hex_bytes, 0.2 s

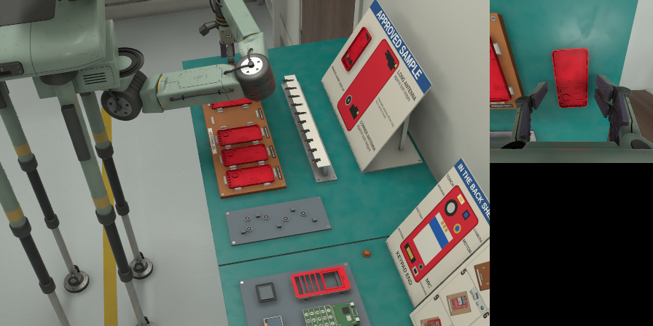R -110 1160 1662, 0 100 0, -15 0 99, 82. Base. Camera 1203, -4 70 72, 100 5 0

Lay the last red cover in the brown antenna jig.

7FA81D8497FC7E875750A800800800
